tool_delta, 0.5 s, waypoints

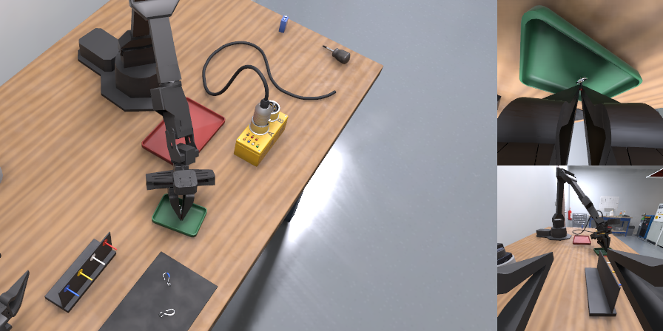R -299 1011 460, 50 5 86, 86 -9 -49, 66. L 1 1146 675, 9 84 -54, 98 0 17, 2. Camera 1172, 11 80 58, 99 -13 0

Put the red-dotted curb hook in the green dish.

R500500500500500500500 L501500501500500500518
